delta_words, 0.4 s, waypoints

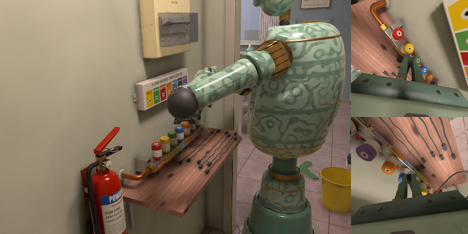R 71 427 1311, -38 92 -7, 54 16 -83, 12. L -5 383 1154, -51 81 30, -14 -42 90, 12. Base. Camera 615, -1 31 95, 100 4 0

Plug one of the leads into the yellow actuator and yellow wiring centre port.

R left 99 up 24 near 103 tipnear 18 cw 10 tipleft 22 close 12 L left 44 up 74 near 11 tipaway 13 cw 27 tipleft 5 close 12
